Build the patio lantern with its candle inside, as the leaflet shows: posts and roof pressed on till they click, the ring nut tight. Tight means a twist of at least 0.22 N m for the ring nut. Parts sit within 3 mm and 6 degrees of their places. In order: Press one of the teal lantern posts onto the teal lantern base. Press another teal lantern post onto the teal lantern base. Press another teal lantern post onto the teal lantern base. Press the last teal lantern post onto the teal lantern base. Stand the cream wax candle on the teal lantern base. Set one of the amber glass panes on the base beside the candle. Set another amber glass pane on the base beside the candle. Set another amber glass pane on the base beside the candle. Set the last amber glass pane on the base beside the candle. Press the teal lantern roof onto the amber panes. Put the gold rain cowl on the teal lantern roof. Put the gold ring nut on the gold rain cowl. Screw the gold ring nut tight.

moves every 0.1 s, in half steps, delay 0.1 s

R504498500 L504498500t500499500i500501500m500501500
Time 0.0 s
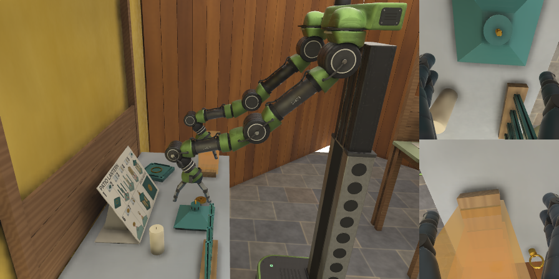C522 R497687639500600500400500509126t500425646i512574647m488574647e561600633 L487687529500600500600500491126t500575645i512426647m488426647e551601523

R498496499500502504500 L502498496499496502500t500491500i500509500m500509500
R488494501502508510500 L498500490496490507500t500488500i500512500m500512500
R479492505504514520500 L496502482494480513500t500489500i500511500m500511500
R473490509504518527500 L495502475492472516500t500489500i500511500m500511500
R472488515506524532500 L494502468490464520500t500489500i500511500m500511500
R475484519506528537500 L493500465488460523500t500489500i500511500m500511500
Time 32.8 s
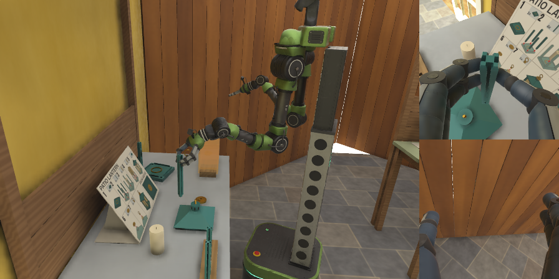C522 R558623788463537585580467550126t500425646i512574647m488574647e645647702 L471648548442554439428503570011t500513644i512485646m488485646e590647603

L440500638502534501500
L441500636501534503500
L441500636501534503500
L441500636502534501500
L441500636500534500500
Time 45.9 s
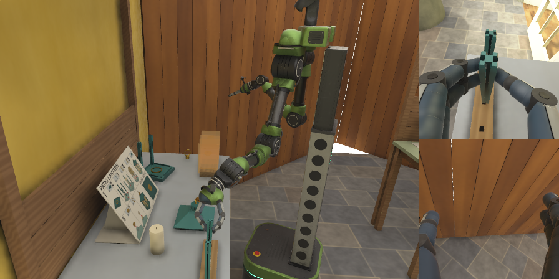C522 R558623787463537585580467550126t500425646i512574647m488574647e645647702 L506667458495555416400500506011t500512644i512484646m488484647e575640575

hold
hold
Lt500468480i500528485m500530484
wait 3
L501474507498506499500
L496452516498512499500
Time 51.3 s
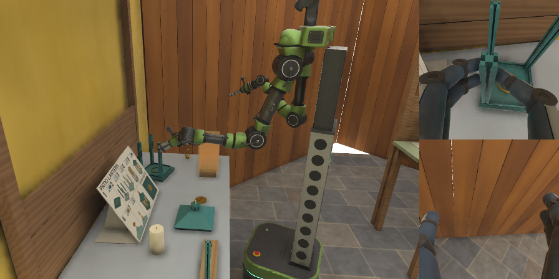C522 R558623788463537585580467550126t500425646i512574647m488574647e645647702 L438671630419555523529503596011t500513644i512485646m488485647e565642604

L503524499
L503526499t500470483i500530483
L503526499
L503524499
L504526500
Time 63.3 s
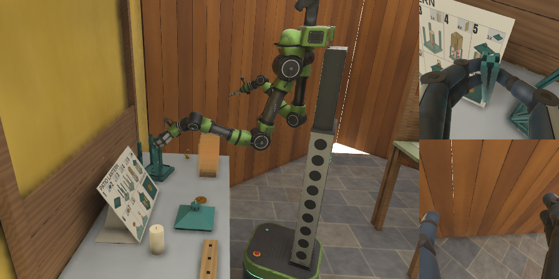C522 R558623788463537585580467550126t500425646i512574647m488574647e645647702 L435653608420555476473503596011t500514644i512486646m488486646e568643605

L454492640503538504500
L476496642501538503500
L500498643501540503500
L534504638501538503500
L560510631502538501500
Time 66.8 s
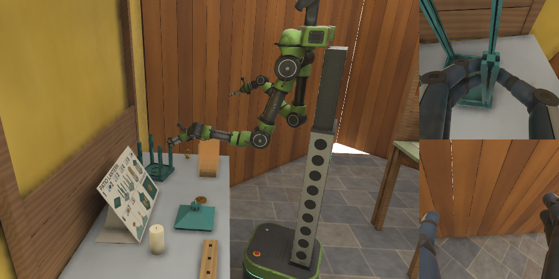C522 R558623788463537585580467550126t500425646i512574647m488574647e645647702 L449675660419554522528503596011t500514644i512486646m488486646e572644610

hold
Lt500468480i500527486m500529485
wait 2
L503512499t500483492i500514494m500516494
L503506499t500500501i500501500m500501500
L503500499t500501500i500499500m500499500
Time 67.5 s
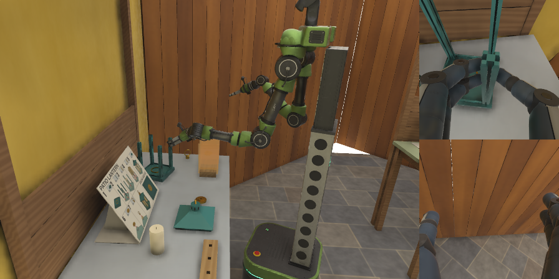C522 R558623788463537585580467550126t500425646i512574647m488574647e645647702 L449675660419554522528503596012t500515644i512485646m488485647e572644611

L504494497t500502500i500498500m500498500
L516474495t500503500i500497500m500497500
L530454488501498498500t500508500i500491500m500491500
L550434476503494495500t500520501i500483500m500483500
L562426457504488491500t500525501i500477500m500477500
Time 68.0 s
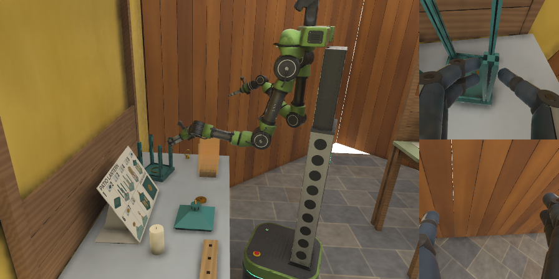C522 R558623788463537585580467550126t500425646i512574647m488574647e645647702 L452671659420556522528502596032t500525645i512476647m488476647e576645610

L562436426508478484500t500524501i500476500m500476500
L556456394509470478500
L545480370510466476500
L536498357510466476500
L527510352510466476500
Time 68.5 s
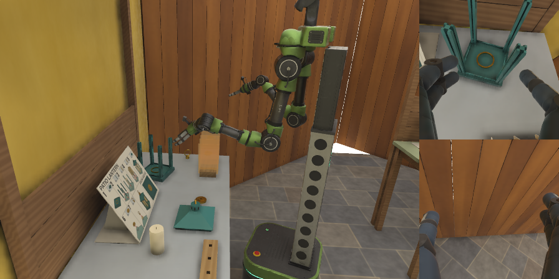C522 R558623788463537585580467550126t500425646i512574647m488574647e645647702 L462663639425565512510494599079t500549646i512453647m488453647e586647606

L523518351510466476500
L522522350507466477500
L522526350507468477500
L520528349507468477500
L519528351507468477500
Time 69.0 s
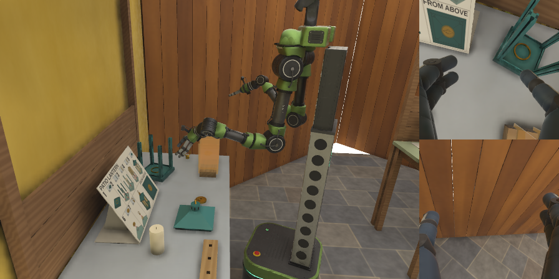C522 R558623788463537585580467550126t500425646i512574647m488574647e645647702 L466667609435576501487488598079t500549646i512453647m488453647e588647604

L519528351506468479500
L519528351506468479500
L519528351506468479500
L519528351506468479500
L519528351506468479500
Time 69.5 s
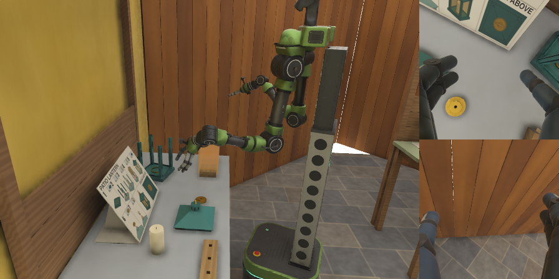C522 R558623788463537585580467550126t500425646i512574647m488574647e645647702 L469673580448585492465487593080t500549646i512452647m488453647e583646600

L522528350507468477500
L521526352506468479500
L521524356506470479500
L519522373504472482500
L517518394505478485500
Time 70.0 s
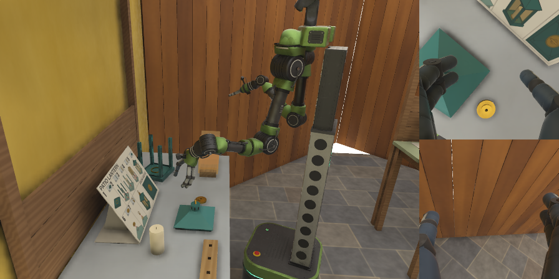C522 R558623787463537585580467550126t500425646i512574647m488574647e645647702 L473679551463592488445489583080t500549646i512452647m488452647e574644591

L513512430503484490500
L508504462
hold
hold
hold
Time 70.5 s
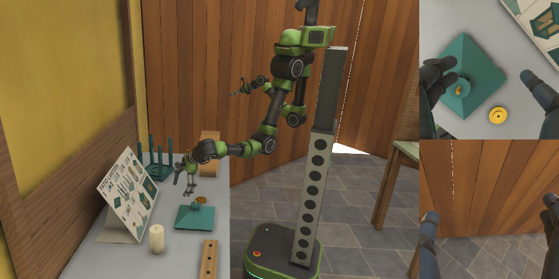C522 R558623787463537585580467550126t500425646i512574647m488574647e645647702 L474681542468594487439490578080t500549646i512452647m488453647e572642587

hold
hold
hold
L504498502
hold
L503498504
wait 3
B501501500
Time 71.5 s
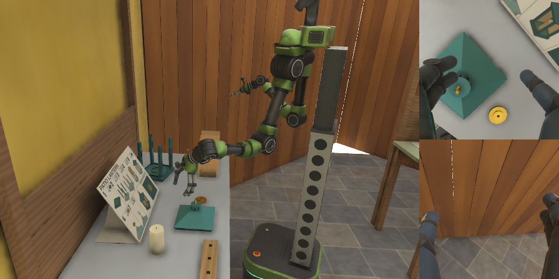C522 R558623787463537585580467550126t500425646i512574647m488574647e645647702 L474681543468594486439490578080t500549646i512452647m488453647e572642588

B506507500
B514519500
B523532501
B529540501
B531542501
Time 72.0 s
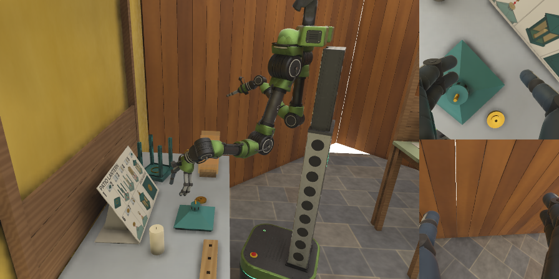C522 R549623783462537585580468550126t500425646i512574647m488574647e632647695 L466679537467593486439490578080t500549646i512452647m488453647e559642580

L496506496501500498500 B528538501
L505496503 B521529500
B511516500
hold
hold
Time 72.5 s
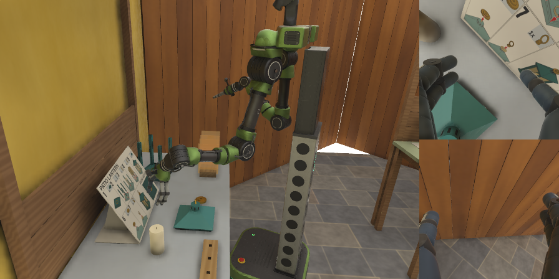C522 R529623771463537585580466550126t500425646i512574647m488574647e618647687 L447682526469594487438490578080t500549646i512452647m488453647e546643573

hold
hold
hold
hold
hold
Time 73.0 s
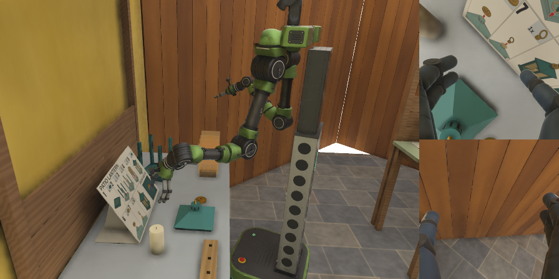C522 R531623772462537585580467550126t500425646i512574647m488574647e618647687 L448681527468594486438490578080t500549646i512452647m488453647e545642572

hold
hold
hold
hold
hold
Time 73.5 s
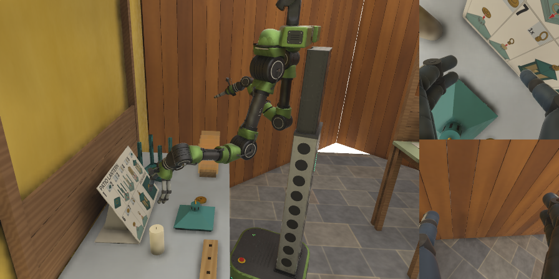C522 R531623772462537585580467550126t500425646i512574647m488574647e618647687 L449681527468594486438490578080t500549646i512452647m488453647e545642572

L503498481501496498500
L508496462503492495500
L513494435504488493500
L515494416504484488500
L517494399504482487500
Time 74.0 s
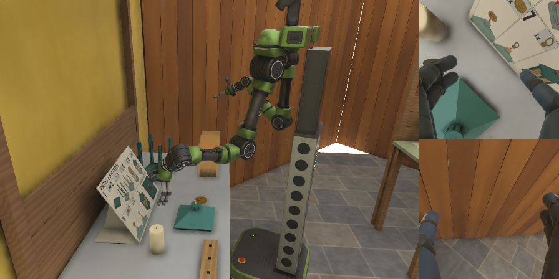C522 R531623772462537585580467550126t500425646i512574647m488574647e618647687 L449681521471595486435491575080t500549646i512452647m488453647e543641568

L518496388505480485500
L519498382506478483500
L521502383506476483500
L520516394506474483500
L517528412505476485500
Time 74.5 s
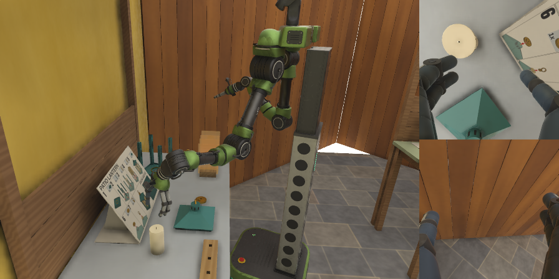C522 R531623772462537585580467550126t500425646i512574647m488574647e618647687 L452681499484598487424496565080t500549646i512452647m488453647e535633555

L513538439504480487500
L509540464
L506530483
L505516494499496497500
hold
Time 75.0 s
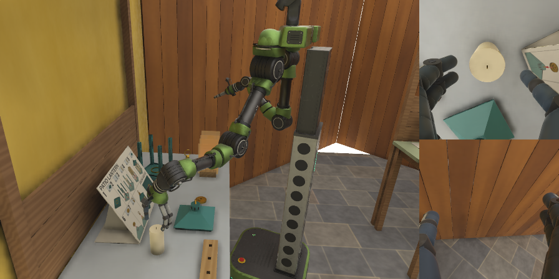C522 R531623772462537585580467550126t500425646i512574647m488574647e618647687 L454688489492599489418500557080t500549646i512452647m488453647e532629549

hold
L502498501
hold
L502500501t500497500i500504500m500503500
L501514503t500496500i500505500m500504500
L503532504499502502500t500496500i500505500
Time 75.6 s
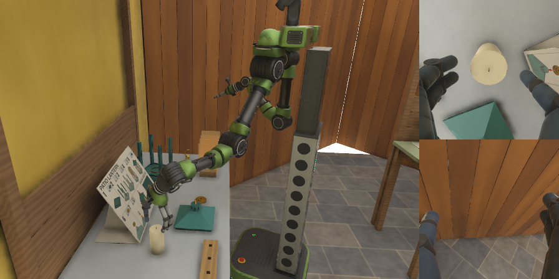C522 R531623772462537585580467550126t500425646i512574647m488574647e618647687 L454689488493599488417501556075t500547646i512455647m488454647e531629549

L503548504t500496500i500505500m500504500
L504556502t500496500i500505500m500504500
L504546502t500496500i500505500m500504500
L504532502t500495500i500505500m500505500
L504518502t500495500i500505500m500505500
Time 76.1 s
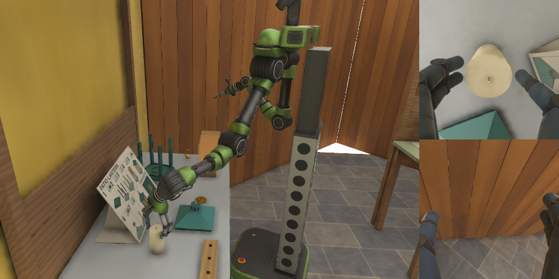C522 R531623772462537585580467550126t500425646i512574647m488574647e618647687 L454698489492599488418500557063t500541646i512462647m488460647e531628548

Lt500495500i500505500m500505500
Lt500495500i500505500m500505500
L502498501t500495500i500505500m500505500
Lt500495500i500505500m500506500
Lt500500499i500499500m500506500
Lt500492498i500505499m500506499
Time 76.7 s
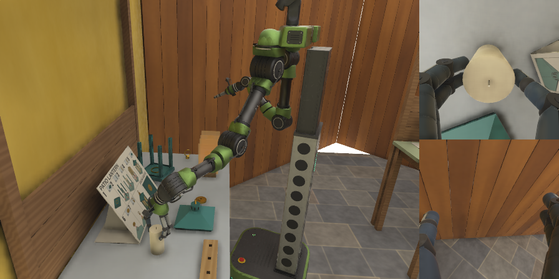C522 R531623772462537585580467550126t500425646i512574647m488574647e618647687 L455700489492599488418500557051t500535646i512467647m488467647e531628548

Lt500477494i500517496m500516496
Lt500464486i500528491m500526491
Lt500462484i500530490m500530490
L502490501t500462484i500531490m500531489
L502482501502500501500m500532489
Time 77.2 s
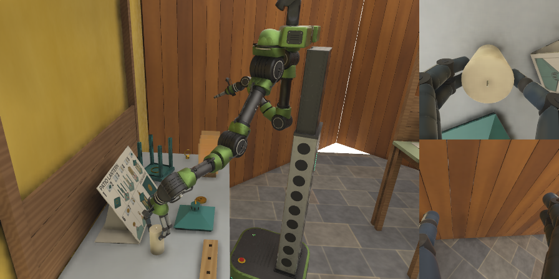C522 R531623772462537585580467550126t500425646i512574647m488574647e618647687 L454700489492599488418500557047t500532644i512468646m488468647e531628548

L502470501t500464485i500532489
L504460500
L504452502
L504452502
L504464502
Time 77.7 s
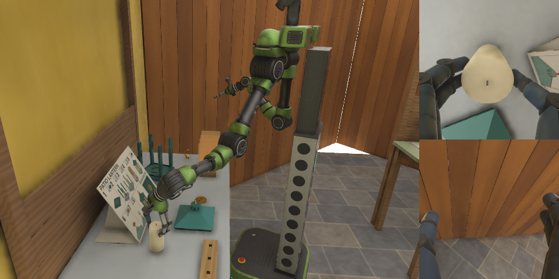C522 R531623772462537585580467550126t500425646i512574647m488574647e618647687 L454694489492599489418500557047t500532644i512468646m488468647e532629549

hold
hold
hold
hold
hold
L501474507498506499500
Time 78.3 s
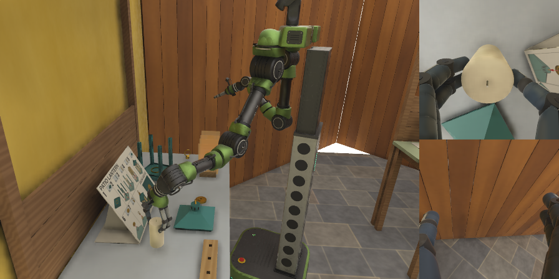C522 R531623772462537585580467550126t500425646i512574647m488574647e618647687 L455691489492599489418500557047t500532644i512468646m488468647e532629549

L496452516498512499500
L490436538498524499500
L485430562498532499500
L478436589498540499500
L470446613499542497500
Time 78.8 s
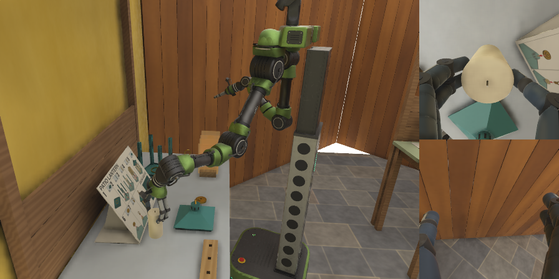C522 R531623772462537585580467550126t500425646i512574647m488574647e618647687 L452681497491599489427501569047t500532644i512468646m488468647e531630552

L469458630499542497500
L468466639499540497500
L472472640500538500500
L474474641500536500500
L477474643502534501500
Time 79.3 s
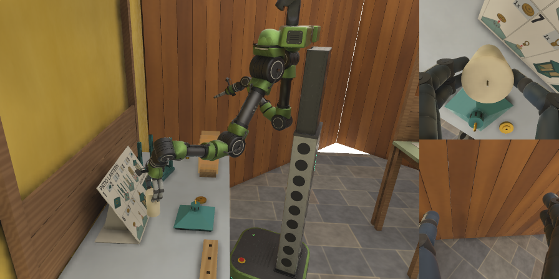C522 R531623772462537585580467550126t500425646i512574647m488574647e618647687 L446674523489599490448503586047t500532644i512468646m488468647e530634562

L479472644502532501500
L481472645502530501500
L484470644500528500500
L486468643500528500500
L488466644501526498500
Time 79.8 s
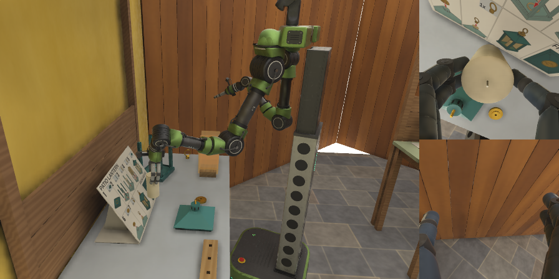C522 R531623772462537585580467550126t500425646i512574647m488574647e618647687 L441669551487599493467503594047t500532644i512468646m488468647e530637573

L488464644503524499500
L488464644502524501500
L486464643502522501500
L485466642500522500500
L482468643500520500500
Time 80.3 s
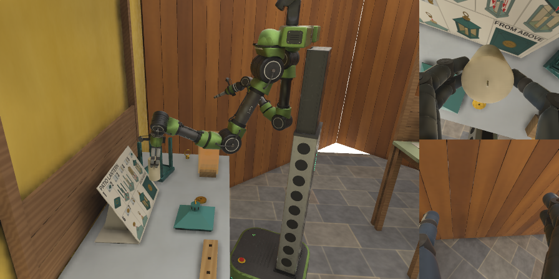C522 R531623772462537585580467550126t500425646i512574647m488574647e618647687 L438663579486599495482502598047t500532644i512468646m488468647e528637581

L478472641502520501500
L469480641502520501500
L460490639502520501500
L449504633501522503500
L440516629501522503500
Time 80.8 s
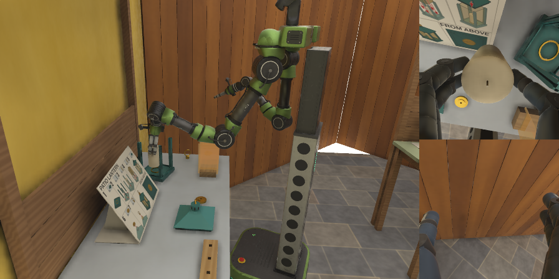C522 R531623772462537585580467550126t500425646i512574647m488574647e618647687 L431660606486599497496502600047t500532644i512468646m488468647e521634590

L439530626501524503500
L444540624502524501500
L462548624500526500500
L484554626500528500500
L507562624500528500500
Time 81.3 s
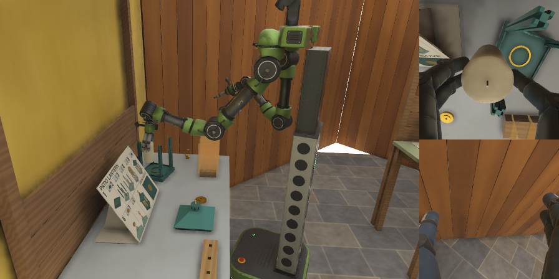C522 R531623772462537585580467550126t500425646i512574647m488574647e618647687 L422669631486599499513502599047t500532644i512468646m488468647e512627600

L524570617500530500500
L532578597500528500500
L530582573502526501500
L524576546502518501500
L515566523502512501500
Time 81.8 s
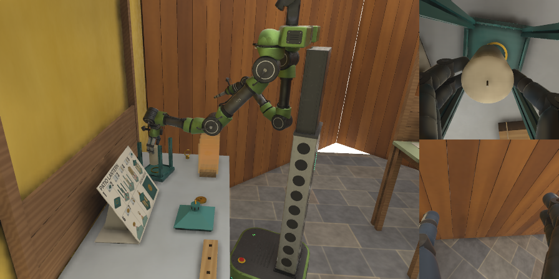C522 R531623773462537585580467550126t500425646i512574647m488574647e618647687 L426684650486599502530502595047t500532644i512468646m488468647e511626607

L509542509
L505522503
hold
hold
hold
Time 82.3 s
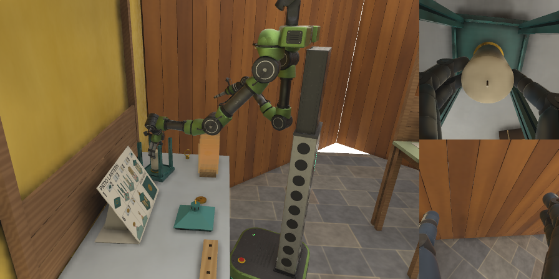C522 R531623773462537585580467550126t500425646i512574647m488574647e618647687 L427690651486599503533502594047t500532644i512468646m488468647e511626607

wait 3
L504496497
hold
hold
Lt500464486m500532488
hold
hold
L503498499
L503504499501500498500
L503508499
L503508499499500497500
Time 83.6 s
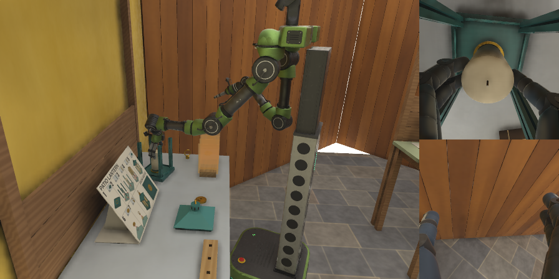C522 R531623772462537585580467550126t500425646i512574647m488574647e618647687 L427691651487599503533502594047t500532644i512468646m488468647e511625607

L503506499
L503506499
L503510499
L503510499
L503512499
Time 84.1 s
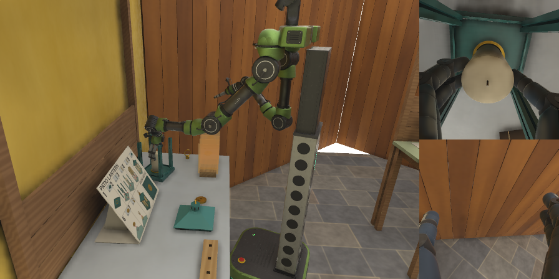C522 R531623772462537585580467550126t500425646i512574647m488574647e618647687 L427693651487599502533502594047t500532644i512468646m488468647e510625608

L503510499
L503508499
hold
hold
L503496499
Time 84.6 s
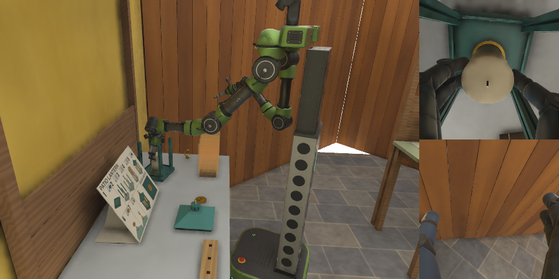C522 R531623772462537585580467550126t500425646i512574647m488574647e618647687 L427694651487599503533502594047t500532644i512468646m488468647e510624608

hold
hold
hold
hold
hold
L503498499t500478494i500520495m500520495
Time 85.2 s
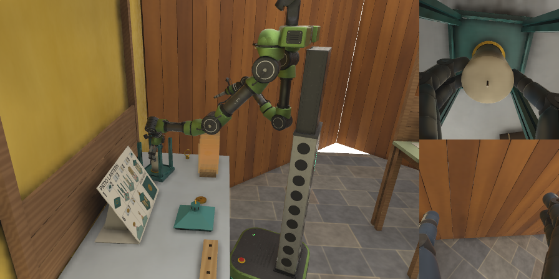C522 R531623772462537585580467550126t500425646i512574647m488574647e618647687 L427694651487599502533502594047t500532645i512468646m488468647e510625608

Lt500496500i500504500m500504500
Lt500501500i500499500m500499500
Lt500502500i500498500m500498500
Lt500503500i500497500m500497500
Lt500505500i500494500m500494500
Lt500507500i500493500m500493500
Li500495500m500495500
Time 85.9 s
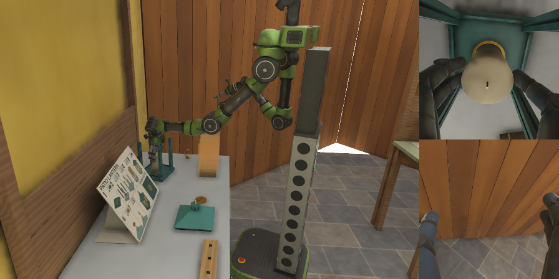C522 R531623773462537585580467550126t500425646i512574647m488574647e618647687 L427694651487599502533502594060t500539645i512462647m488461647e510625608

hold
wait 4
L501494498
L503484499
L503464499
L503442499
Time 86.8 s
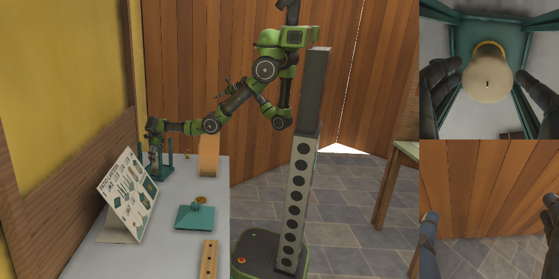C522 R531623773462537585580467550126t500425646i512574647m488574647e618647687 L427693651487599502533502594066t500542645i512459647m488459647e511625608

L503416499
L503396499
L501386498
L501396498
L501428498
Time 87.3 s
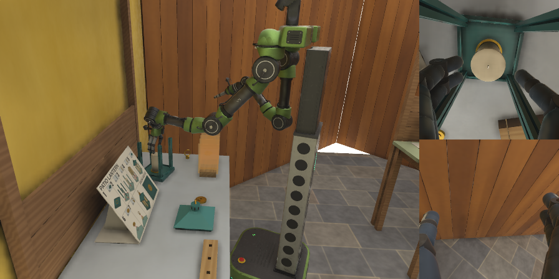C522 R531623772462537585580467550126t500425646i512574647m488574647e618647687 L427676651487599503533502594066t500542645i512459647m488459647e511625607

hold
L503484499
hold
hold
hold
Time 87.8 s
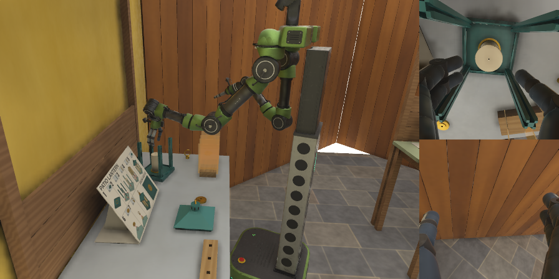C522 R531623773462537585580467550126t500425646i512574647m488574647e618647687 L427669650487599502533502594066t500542645i512459647m488459647e511625608

L520494514503498508500t500493501i500507500m500507500
L538486532504496513500t500488501i500512500m500512500
L567478549508492524500t500488501i500512500m500512500
L591470555509490531500t500488500i500512500m500513500
L619468544510488538500t500496499i500503499m500504499
